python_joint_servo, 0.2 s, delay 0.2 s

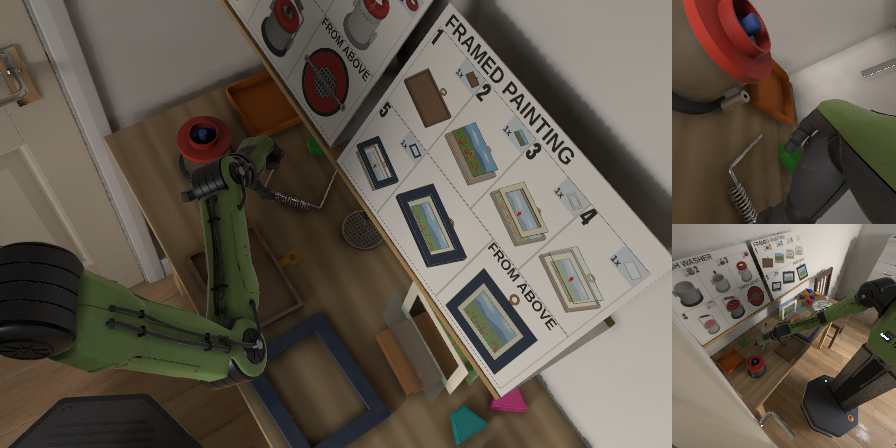R joints -2 34 101 -61 11, 488 -430 77, 4 -46 -89, 99 -10 9, 47, tips 15 4 124, 15 88 125, 7 44 74, -10 41 65. Torso joints 772. Base. Camera -236 -430 1257, 46 -9 -88, -7 -100 6
arm.servo_j([-0.029, 0.591, 1.771, -1.072, 0.187])
arm.gripper.move(0.047)
arm.move_thumb(0.015, 0.004, 0.124)
arm.move_index(0.015, 0.088, 0.125)
arm.move_middle(0.007, 0.044, 0.074)
arm.move_ring(-0.010, 0.041, 0.065)
torso.move(0.772)
base.move(0.000, 0.000, 0.000)

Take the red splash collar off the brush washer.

arm.servo_j([0.015, 0.501, 1.868, -1.075, -0.138])
arm.move_thumb(0.015, 0.005, 0.124)
arm.move_index(0.015, 0.089, 0.125)
arm.move_middle(0.007, 0.044, 0.075)
